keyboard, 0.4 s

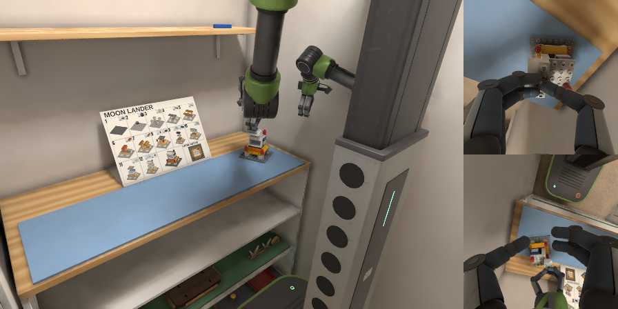R 311 372 1140, 0 100 0, -46 0 -89, 30, tips 0 -24 129, 12 23 130, -12 23 130. L 115 475 1234, 2 100 1, 46 -2 89, 0, tips 0 9 130, 12 -8 131, -12 -8 131. Base. Camera 626, 1 44 90, 100 -3 0

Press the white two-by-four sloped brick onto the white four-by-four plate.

L> d6 f8 w7 q1
